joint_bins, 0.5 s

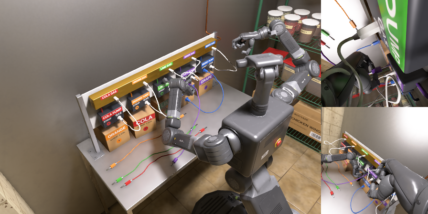R joints 109 88 -56 111 124 -74 8, 336 -311 456, 21 42 -88, 78 47 41, 18, tips 17 24 106, 17 70 107, 6 44 74, -10 40 66, -21 39 60. L joints 59 0 -41 81 62 -77 160, 541 -165 213, 25 -97 -5, 4 -4 100, 4, tips 18 -33 106, 18 -59 108, 7 -45 63, -11 -43 56, -22 -42 51. Torso joints 310. Base. Camera -347 760 1103, 61 -46 -64, -64 -77 -6

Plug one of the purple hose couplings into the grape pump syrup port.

128 128 128 128 128 128 128 49 128 128 128 128 128 128 128 128 128 128 128 128 128 128 128 130 127 129 122 129 129 124 0 128 128 128 128 128 128 128 128 128 128 128 128 128 128 128 128 128 128 128
